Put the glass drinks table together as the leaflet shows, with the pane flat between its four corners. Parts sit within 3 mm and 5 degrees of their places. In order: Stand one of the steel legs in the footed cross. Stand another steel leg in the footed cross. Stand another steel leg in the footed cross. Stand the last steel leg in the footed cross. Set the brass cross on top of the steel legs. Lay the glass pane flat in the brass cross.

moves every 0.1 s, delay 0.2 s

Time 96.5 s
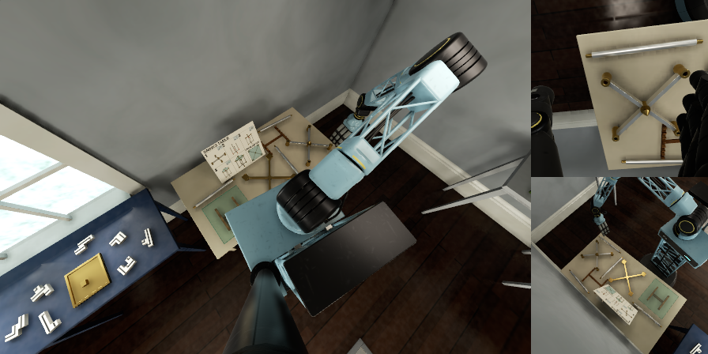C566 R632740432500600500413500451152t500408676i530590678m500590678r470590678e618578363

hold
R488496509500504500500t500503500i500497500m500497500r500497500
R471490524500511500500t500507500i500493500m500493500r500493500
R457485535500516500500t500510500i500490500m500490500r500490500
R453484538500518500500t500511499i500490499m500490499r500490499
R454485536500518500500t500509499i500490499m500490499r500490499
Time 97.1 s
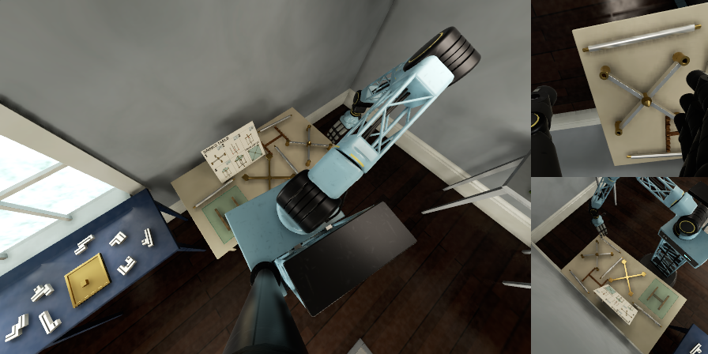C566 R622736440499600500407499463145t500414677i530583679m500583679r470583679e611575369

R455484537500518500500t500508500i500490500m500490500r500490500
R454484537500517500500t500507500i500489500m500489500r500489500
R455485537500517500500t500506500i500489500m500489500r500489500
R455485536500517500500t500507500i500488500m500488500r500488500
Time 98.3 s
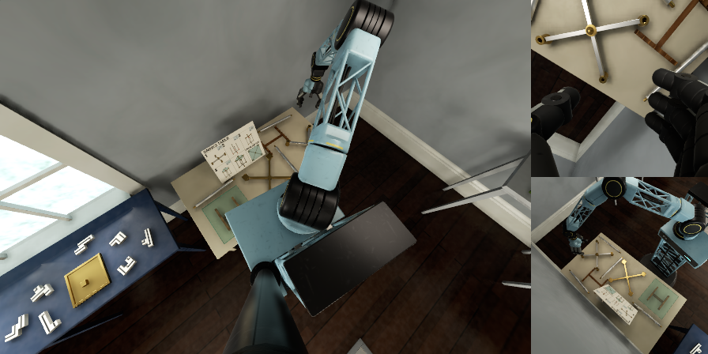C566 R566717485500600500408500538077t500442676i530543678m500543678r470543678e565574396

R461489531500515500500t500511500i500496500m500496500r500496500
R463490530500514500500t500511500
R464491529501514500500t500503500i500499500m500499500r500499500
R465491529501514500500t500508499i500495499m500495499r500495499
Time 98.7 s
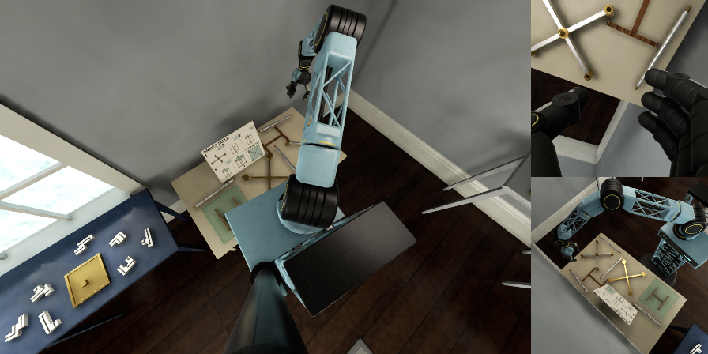C566 R550713498500600499418500558059t500454676i530536678m500536678r470536678e551579402

R464491528500513500500t500502500i500499500m500499500r500499500
R465491529500513500500t500505500
R464491529501514500500t500506499i500498500m500498500r500498500
R468492525501512500500t500516497i500493499m500493499r500493499
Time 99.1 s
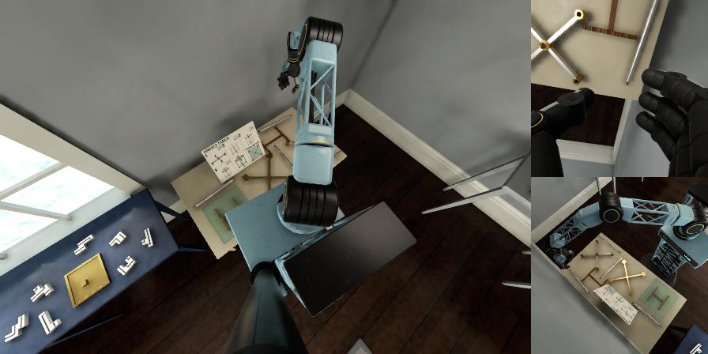C566 R535709510500600499431500573052t500459676i530534678m500534678r470534678e540589407

R474493521500510500500t500502500i500501500m500501500r500501500
R482496515500507500500
R488498510501505500500
R494498505
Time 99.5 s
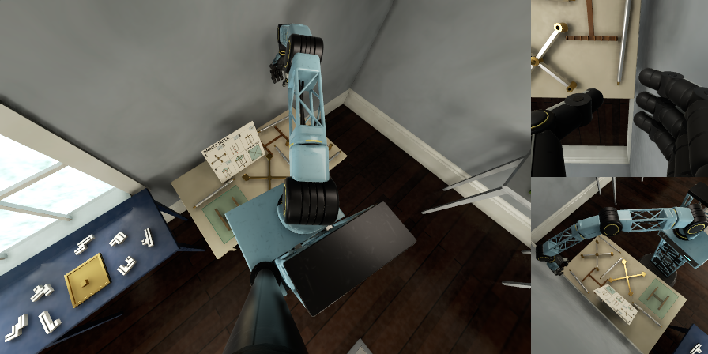C566 R524706519500600499443501582044t500466675i530533678m500533678r470533678e531601410

hold
R500500500500500500500
hold
hold
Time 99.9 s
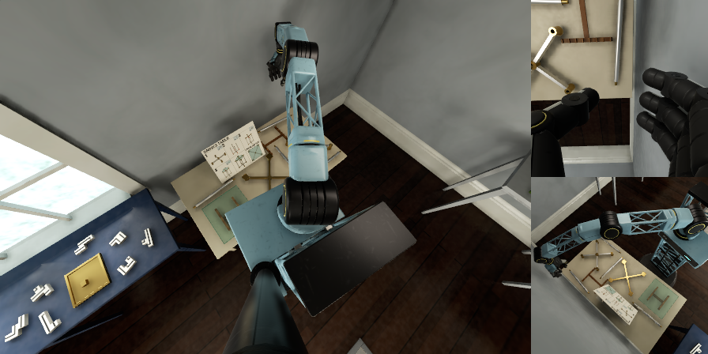C566 R523706521500600500445500583048t500463676i530535678m500535678r470535678e530603410

R500501499
R500504499e502504500
R500508500e502509500
R500513500e501514500
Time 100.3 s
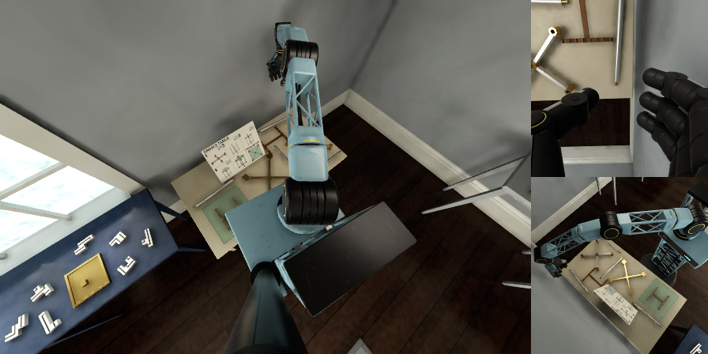C566 R523706521500600500445500583048t500463676i530535678m500535678r470535678e530603410

R500516500e500517500
R500521499e500521500
R500524500e500524500
R500527500e500526501
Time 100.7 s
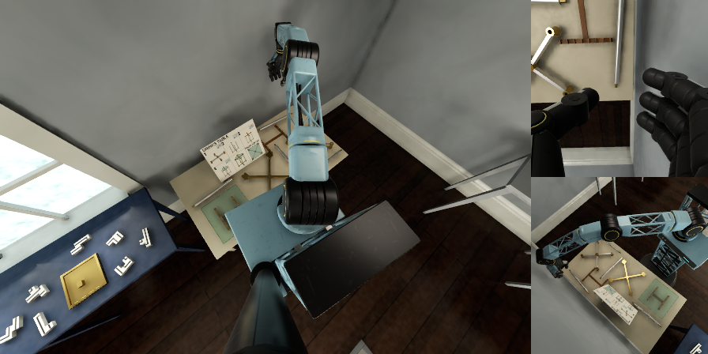C566 R523706520500600500445500583048t500463676i530535678m500535678r470535678e530602410

R500529500e500528501
R500527500e500526501
R500524500e500524500
R500522500e500522500
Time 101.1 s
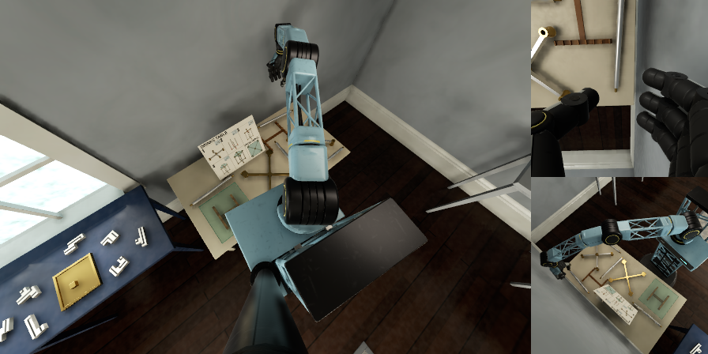C566 R523708520500600500445500583048t500463676i530535678m500535678r470535678e530604410

R500522500e500522500
R500521500e500521500
R500520500e500520500
R500519500e500519500
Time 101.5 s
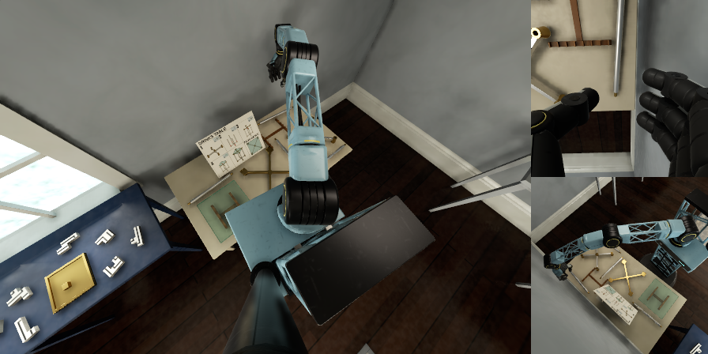C566 R523708521500600500445500583048t500463676i530535678m500535678r470535678e530604410

R500518500e500518500
R500517500e500517500
R500516500e499516499
R500517499e500518500
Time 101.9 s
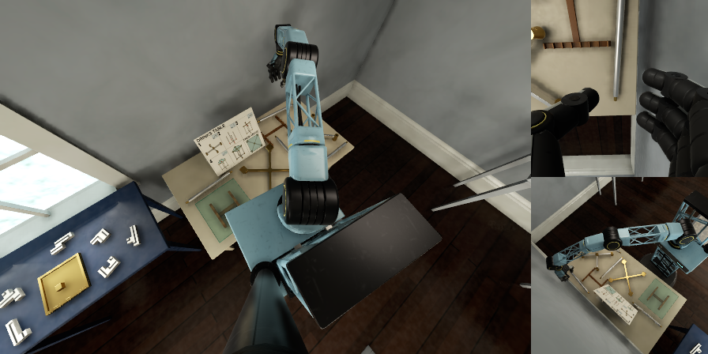C566 R523708521500600500445500583048t500463676i530535678m500535678r470535678e530604410

R500521499e500521500
R500523500e500524500
R500524500e500524500
R499523500e500524500
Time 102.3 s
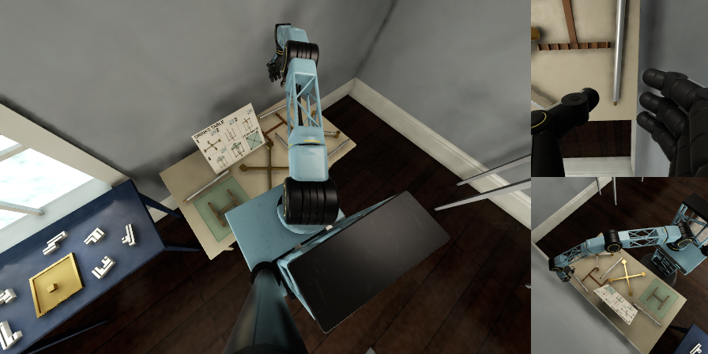C566 R523707520500600500445500583048t500463676i530535678m500535678r470535678e530604410

R500524500e500524500
R500522500e500522500
R500521500e500521500
R500519500e500520500
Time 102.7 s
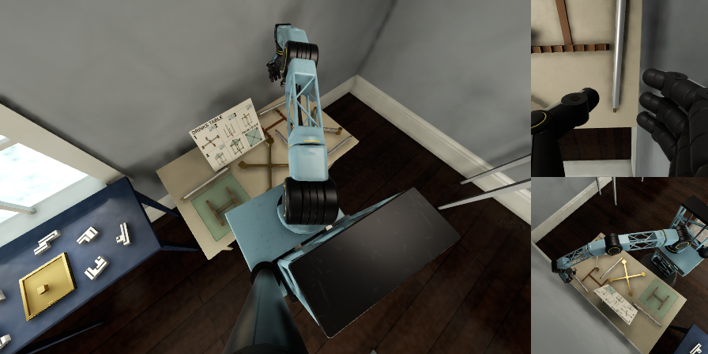C566 R523708520500600500445500583048t500463676i530535678m500535678r470535678e530604410

R500520499e500520500
R500521500e500521500
R500521500e500522500
R500522500e500522500
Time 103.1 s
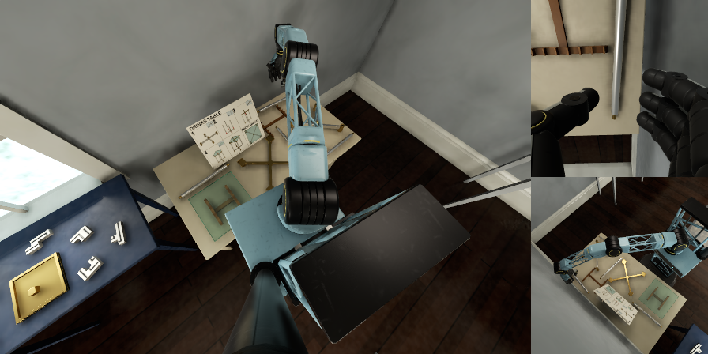C566 R523707521500600500445500583048t500463676i530535678m500535678r470535678e530604410

R500522500e500522500
R500520500e500520500
R500516500e500517500
R500512499e500514499
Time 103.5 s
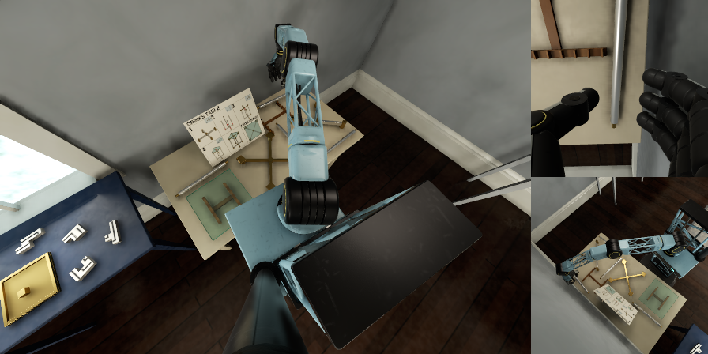C566 R523708521500600500445500583048t500463676i530535678m500535678r470535678e530604410

R500507499e501509500
hold
hold
R500501500
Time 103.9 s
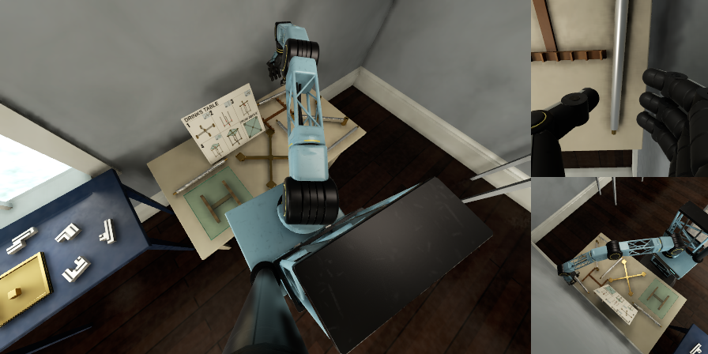C566 R523705520500600500445500583048t500463676i530535678m500535678r470535678e530602410

hold
hold
R501521498500501500500t500501500i500499500m500499500r500499500
R502543497t500505500i500495500m500495500r500495500
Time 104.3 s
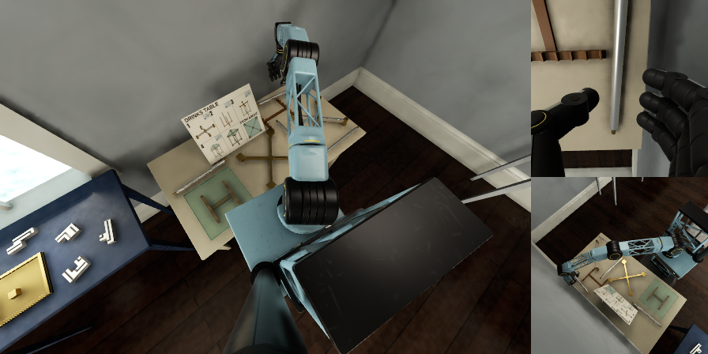C566 R523706521500600500445500583048t500463676i530535678m500535678r470535678e530603410

R502556497t500508500i500492500m500492500r500492500
R501549499500501500500t500503500i500499500m500499500r500499500
R500539499t500512497i500494499m500494499r500494499
R500532500t500501500i500498500m500498500r500498500
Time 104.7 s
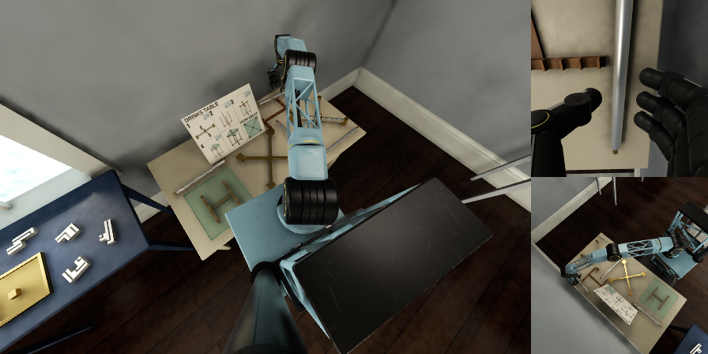C566 R523724520500600499446500584038t500468676i530529678m500529678r470529678e530615411

R500521500t500504500i500496500m500496500r500496500
R500514500t500503500
Rt500516495i500492498m500492498r500492498
Rt500500501i500499501m500499501r500499501
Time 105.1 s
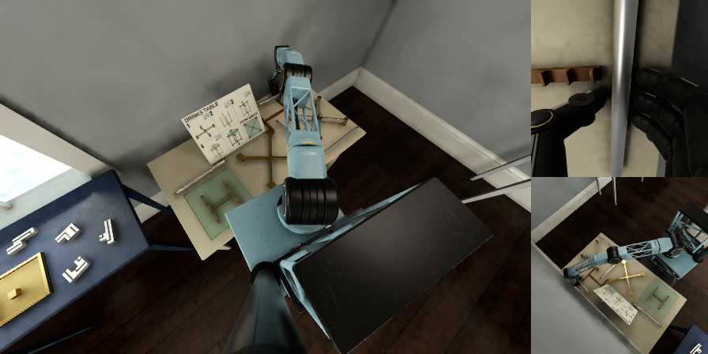C566 R523734520500600500446500584030t500472675i530526678m500526678r470526678e530624412

R500504499t500504500i500497500m500497500r500497500
Rt500493503i500502502m500502502r500502502
Ri500502501m500502501r500502501
Rt500494502m500503501r500503501
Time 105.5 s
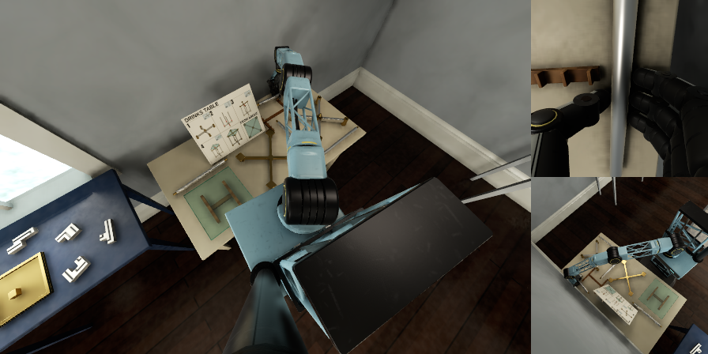C566 R523734520500600500446500584022t500478674i530523677m500523677r470523677e530624412

Rt500494502i500503501
Rt500500501i500498500m500498500r500498500
R500503499t500503501i500496500m500496500r500496500
R500502499
R500502499t500504500i500496500m500496500r500496500
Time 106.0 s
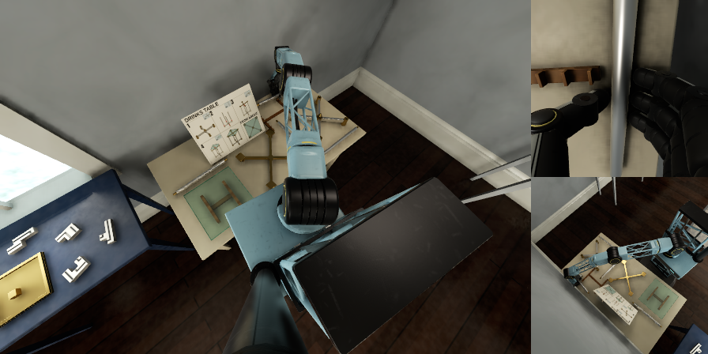C566 R523734520500600500446500584024t500476675i530523678m500524678r470523678e530624412

Rt500505500i500496500m500496500r500501500
Rt500501500i500501500m500501500r500501500
Rt500509497i500496499m500496499r500495499
Rt500520491i500490496m500490496r500489496
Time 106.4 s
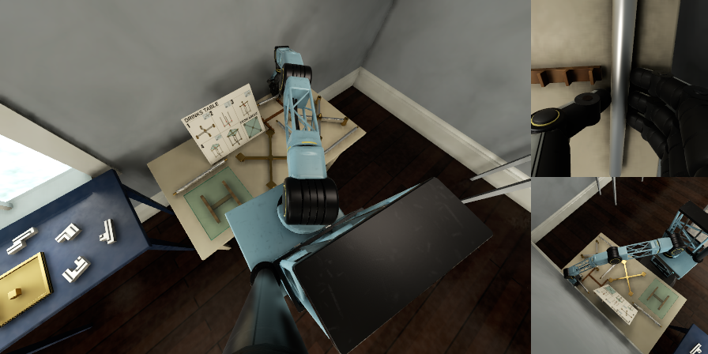C566 R523734520500600500446500584019t500478676i530520678m500520678r470521678e530624412

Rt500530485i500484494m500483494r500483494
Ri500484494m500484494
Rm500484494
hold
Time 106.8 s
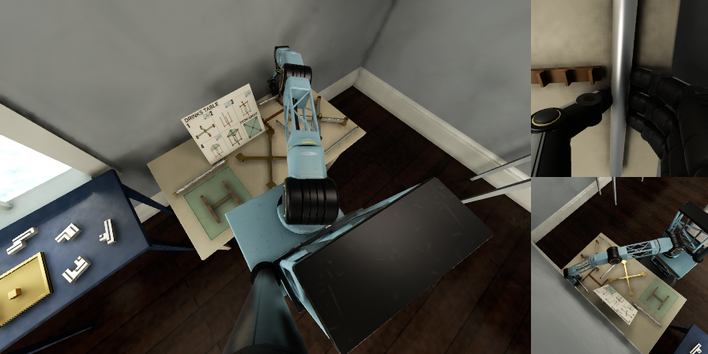C566 R523734520500600500446500584015t500481675i530519677m500519678r470519677e530624412

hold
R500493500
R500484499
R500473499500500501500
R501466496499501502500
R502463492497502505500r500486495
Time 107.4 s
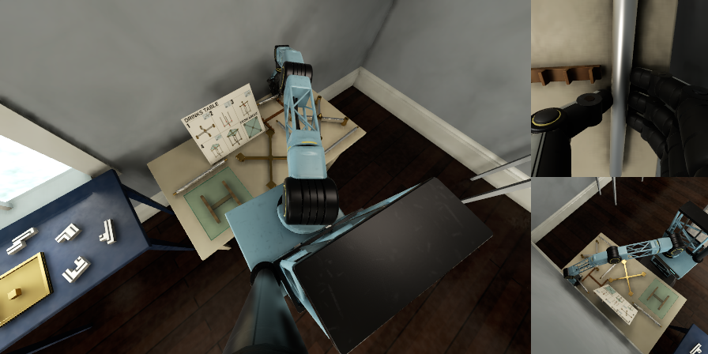C566 R523730519500600500446500584015t500481675i530519677m500519678r470519677e530618411

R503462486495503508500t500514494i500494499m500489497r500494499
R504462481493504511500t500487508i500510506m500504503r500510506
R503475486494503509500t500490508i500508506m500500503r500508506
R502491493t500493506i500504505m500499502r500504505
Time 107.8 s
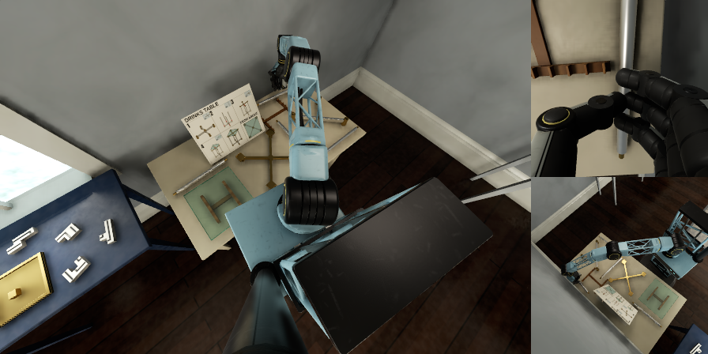C566 R524715515492600496449499586000t500497669i530503672m500514676r470503672e537603410

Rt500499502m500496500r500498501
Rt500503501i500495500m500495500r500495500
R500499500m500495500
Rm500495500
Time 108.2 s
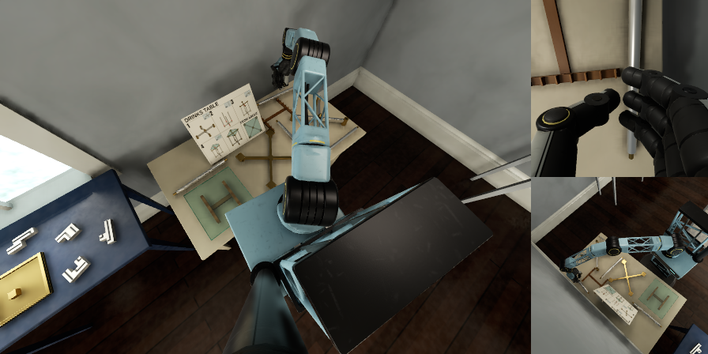C566 R524711512486599492451500587001t500489676i530510679m500513678r470509678e539602410

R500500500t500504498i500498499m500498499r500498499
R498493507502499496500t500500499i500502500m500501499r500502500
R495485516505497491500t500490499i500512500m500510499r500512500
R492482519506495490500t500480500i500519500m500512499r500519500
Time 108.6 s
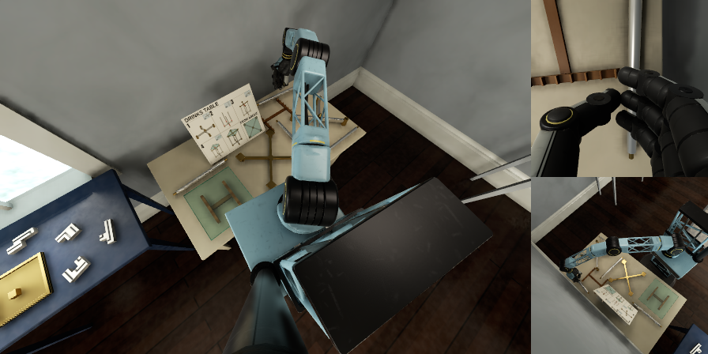C566 R524711513486599492451500587000t500491676i530506678m500511679r470506678e538602410

R494486516506496491500t500479500i500519500m500516500r500519500
R498495511504498494500i500514500r500514500
R498502505502499497500
R500505501m500503500
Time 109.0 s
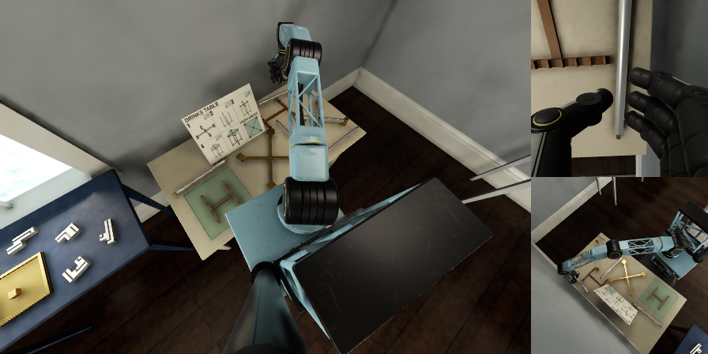C566 R522705520499600499446500584027t500474676i530524678m500524678r470524678e530602410

hold
hold
hold
hold
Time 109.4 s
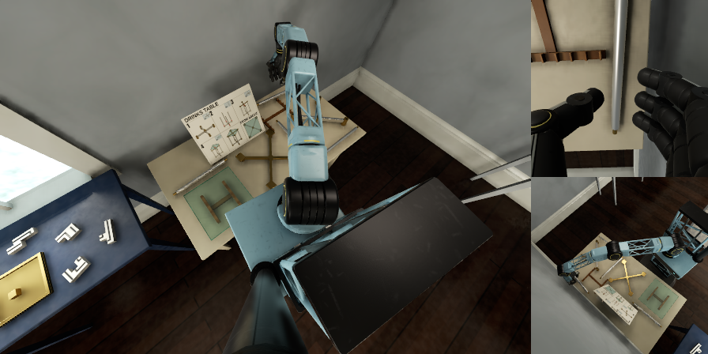C566 R522706521500600500446500584037t500469676i530529678m500529678r470529678e530603410

R500521498t500502500i500498500m500498500r500498500
R501542497t500501500i500501500m500499500r500501500
R501555497t500508498i500497499m500496499r500496499
R501548499t500501500i500499500m500499500r500499500
R500538499i500500501r500500501
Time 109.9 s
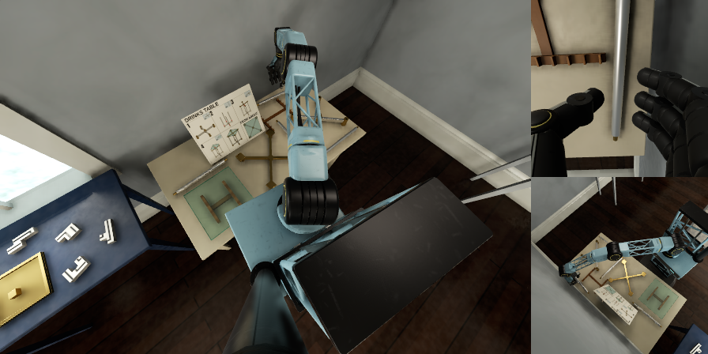C566 R523717520500600500446500584035t500470676i530529678m500528678r470529678e530611411

R500531500t500510497i500495499m500494499r500495499
R500521500t500500501i500500501m500499500r500499500
R500514500t500501500i500499500
R500506500t500508498i500495499m500496499r500495499
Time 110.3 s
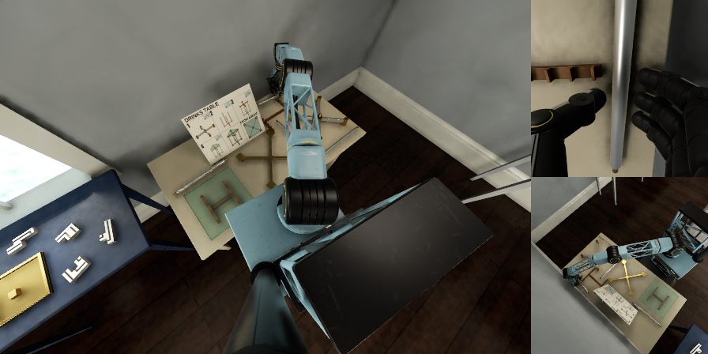C566 R523732519500600500446500584026t500475674i530526677m500525677r470526678e529623411

Rt500498501i500499501m500500501r500499501
hold
Rt500494502m500502501r500502501
Rt500494502m500502501
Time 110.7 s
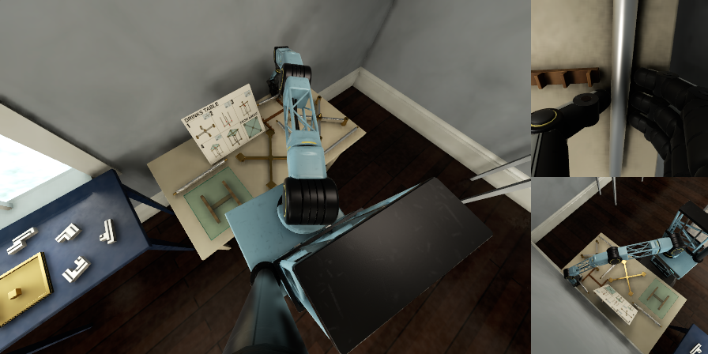C566 R523734520500600500446500584022t500477674i530524677m500523677r470523677e529624412

Rt500499501i500499500m500499500r500499500
Rt500503501i500495500m500495500r500495500
R500502499
Rt500504500i500495500m500499500r500501500
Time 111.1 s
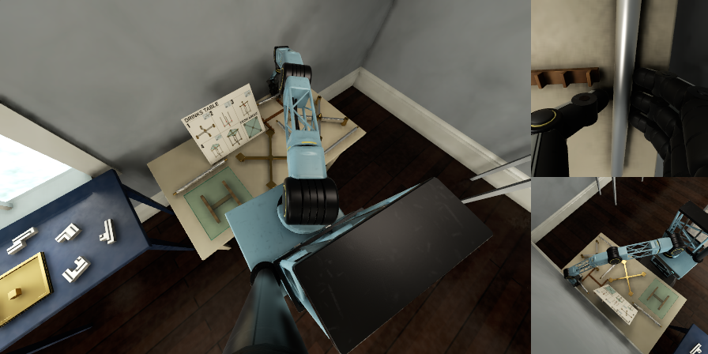C566 R523734520500600500446500584026t500475675i530524678m500524678r470524678e529624412

R500503500t500505500i500495500m500502500r500502500
Rt500501500i500495500
Rt500506498i500497499m500496499r500496499
Rt500517493i500492497m500489497r500489497
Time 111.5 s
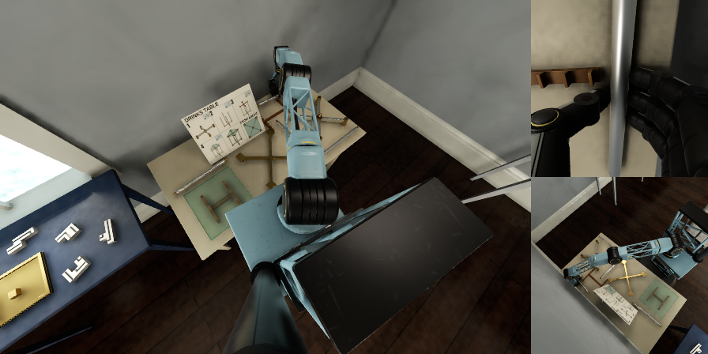C566 R523734520500600500446500584022t500477676i530519678m500522678r470523678e529624412

R500503500t500528487i500487495m500484495r500484495
Rt500529486i500484494m500485495r500485495
Ri500484494m500485495r500485495
Rt500528486
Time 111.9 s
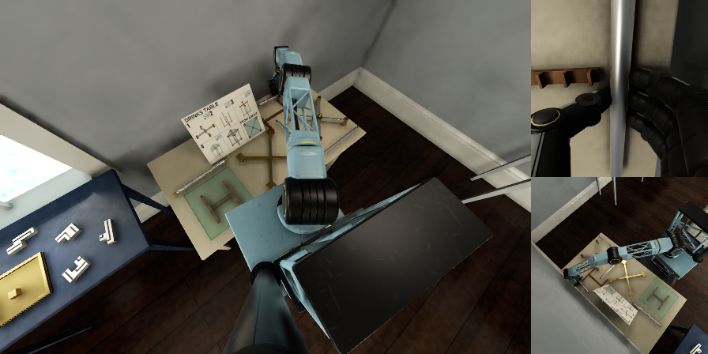C566 R523734520500600500446500584015t500480675i530518678m500519677r470519677e529624412

hold
Rm500485494
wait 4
R500494499
R500485499
R501473499500501501500
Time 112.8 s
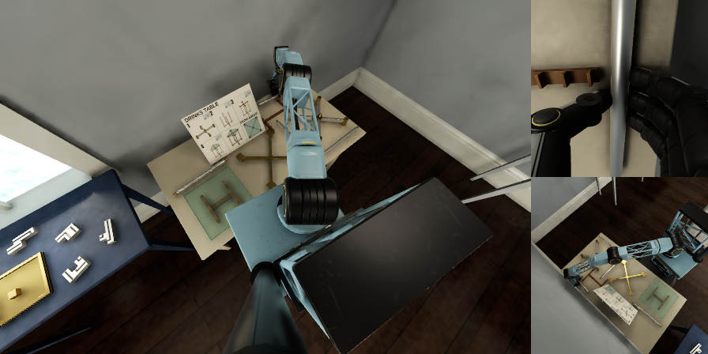C566 R523734520500600500446500584015t500480675i530518678m500519677r470519677e529623412

R501466497499501502500
R502462492497502505500
R502460486495503508500
R505458481493505512500
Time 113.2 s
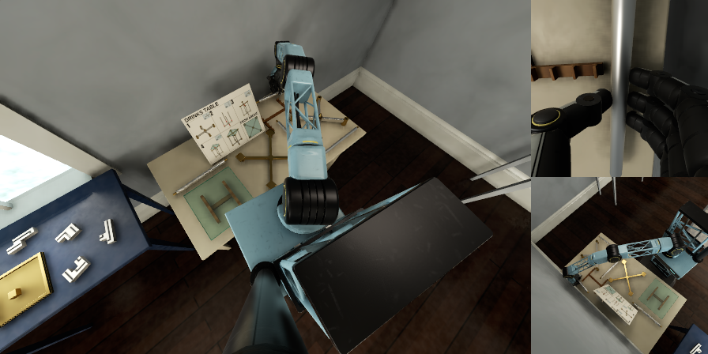C566 R523724518498600499447500585015t500480675i530518678m500518677r470519677e531611411

R506459476491506515500
R507460474490507517500
R507461473490507517500
R508465474491507518500
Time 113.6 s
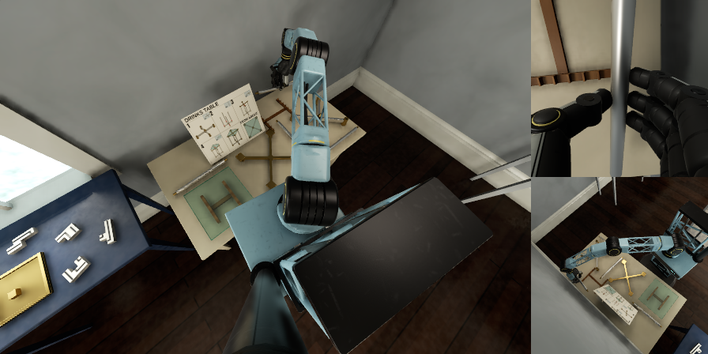C566 R524707510481598490453499588015t500480675i530518678m500518677r470519678e543597408

R510470475491507518500
R513476476492508518500
R514480477493508518500
R515482478493509519500
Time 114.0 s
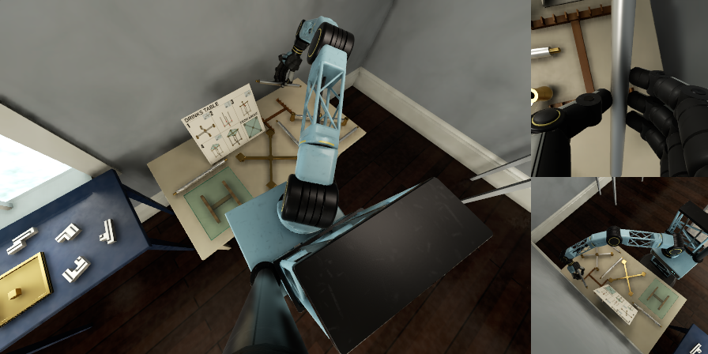C566 R527694500457589483462500593015t500480675i530518678m500518677r470519678e558588403

R516484478494509519500
R516485478494508519500
R515484478495508519500
R515485478495509519500
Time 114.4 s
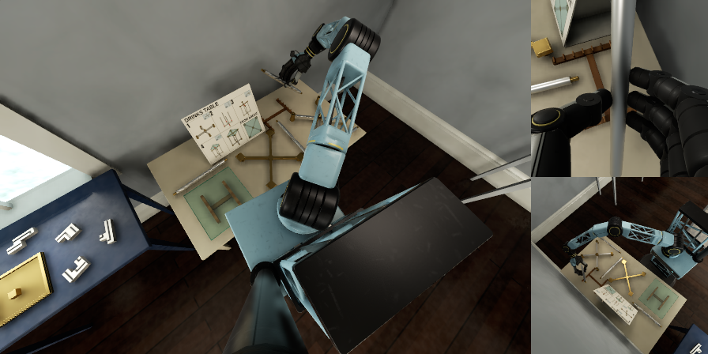C566 R532687491435574483474499597015t500480675i530518678m500518677r470519678e575586397

R515485478496509519500
R515485478497508520500
R515485478498508520500
R515485477498509520500t500527487r500484494
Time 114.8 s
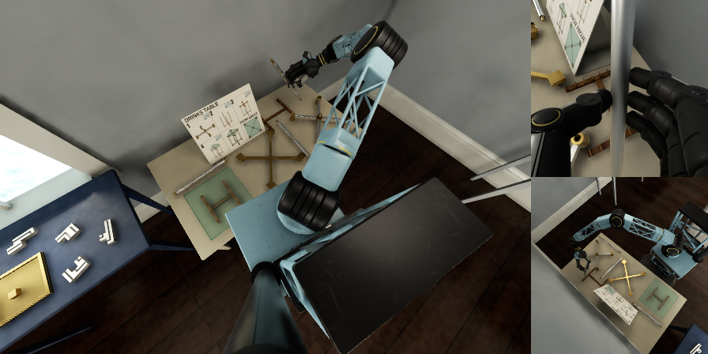C566 R537680482416554488486500599015t500480675i530518678m500519677r470519678e592585389

R514484477499509519500
R514485477499508519500e541511471
R514486478500508519500
R513489479500508519500
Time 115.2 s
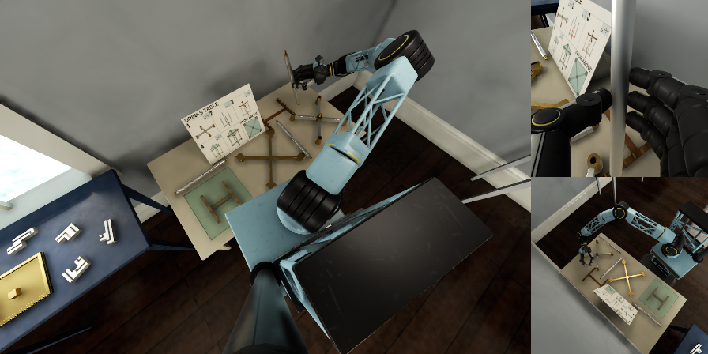C566 R543673473404530499498499600015t500480675i530518678m500518677r470519677e608587378

R511492481501507517500
R508498485501505513500
R506502490501504508500
R503505495500502504500
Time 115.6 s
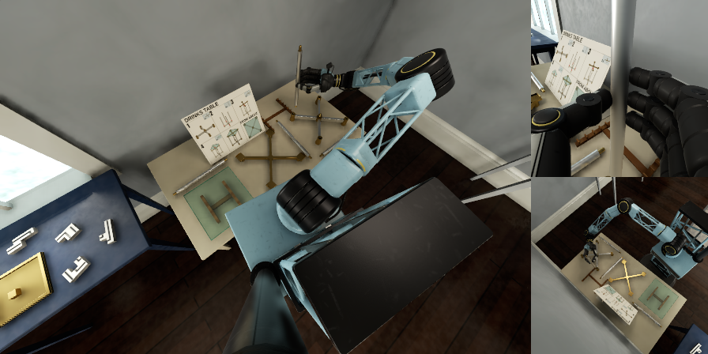C566 R548669465401506509509500600015t500480675i530518678m500518677r470519677e621593367

R501506498
R500504500
hold
hold
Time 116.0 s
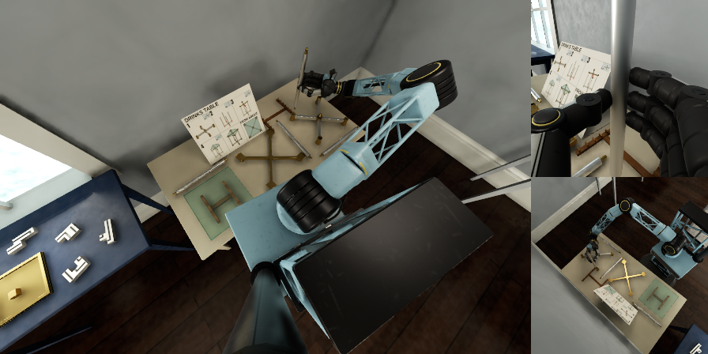C566 R549671463401500512512500599015t500480675i530518678m500518677r470519677e623596366

R499509499
R499518499499500501500
R500522500
R500518500
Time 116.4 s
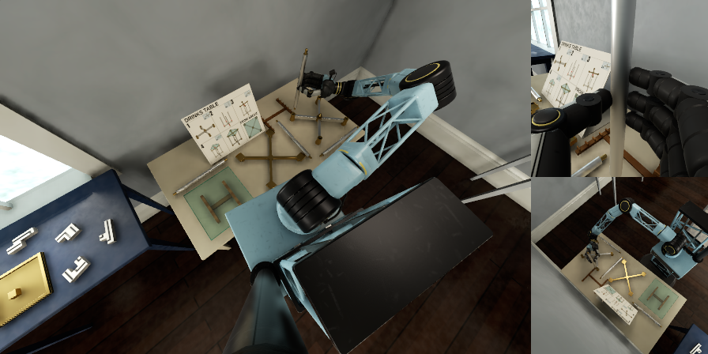C566 R549673463401501512512500599015t500480675i530518678m500518677r470519677e623599367

R498514500
R497511500
R498510500
R500511499
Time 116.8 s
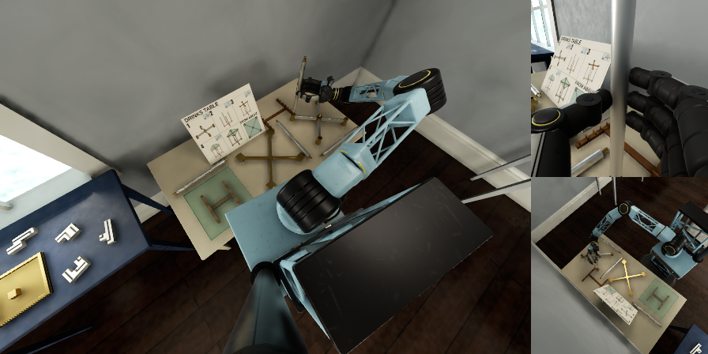C566 R548681463401499512512501599015t500480675i530518678m500518677r470519677e623604369

R500512500
R500510500
R500506500
hold
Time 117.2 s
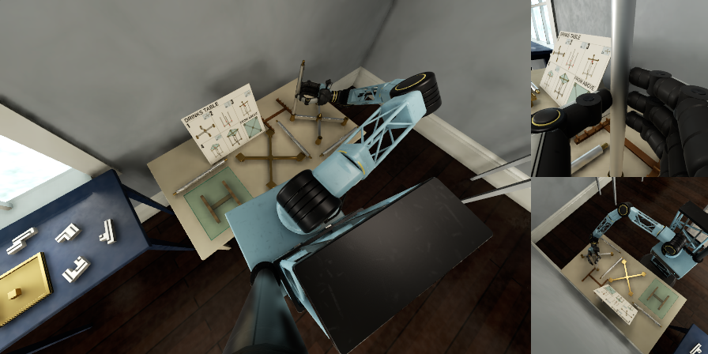C566 R548685463401500512512501599015t500480675i530518678m500518677r470519677e622608369

hold
Rt500520491i500487495m500488495r500488495
R501502499t500507498i500496499m500496499r500496499
Rt500499500i500501500m500501500r500501500
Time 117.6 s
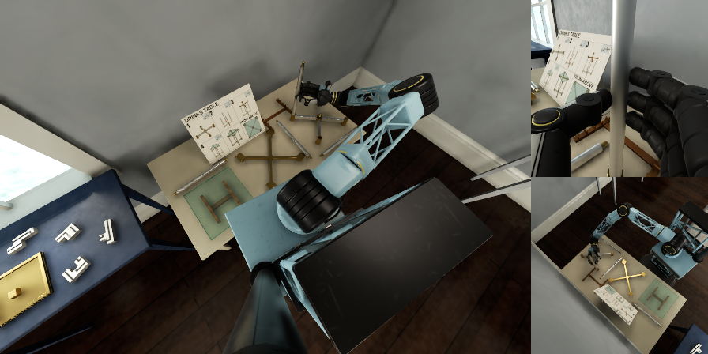C566 R548686464401500512512501599015t500480675i530518678m500518677r470519677e622608370

hold
Ri500501500m500501500r500501500
Rt500500499i500501500m500501500r500501500
Rt500498500i500503500m500503500r500503500
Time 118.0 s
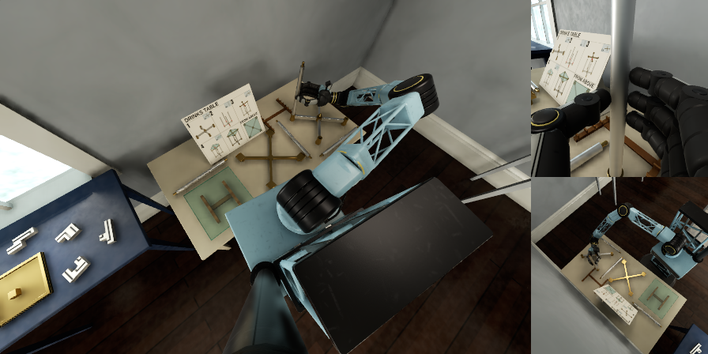C566 R548686463401500512512501599019t500477675i530520678m500520678r470520678e623608369

Rt500493500i500508500m500507500r500507500
Rt500488500i500511500m500510500r500510500
Rt500487500i500512500m500512500r500512500
Ri500509500m500509500
Rm500506500
